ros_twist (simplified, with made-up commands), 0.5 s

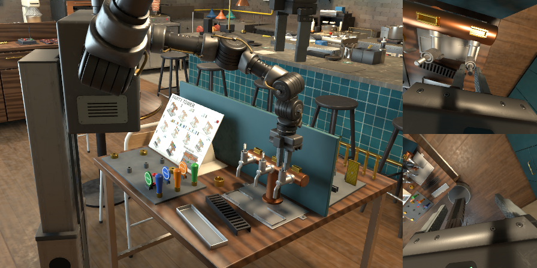R 436 -340 690, 0 0 -100, 0 -100 0, 110. L 621 94 219, 0 0 -100, 47 -88 0, 22. Base. Camera 140 -1113 817, 14 92 -36, 99 -15 2

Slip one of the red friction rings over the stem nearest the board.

right_twist: {linear: {x: 0.000, y: 0.000, z: 0.000}, angular: {x: 0.00, y: 0.00, z: 0.00}}
right_gripper: {position: 0.110}
left_twist: {linear: {x: -0.059, y: 0.056, z: 0.089}, angular: {x: 0.00, y: 0.00, z: 0.02}}
left_gripper: {position: 0.022}
cmd_vel: {linear: {x: 0.000, y: 0.000}, angular: {z: 0.000}}
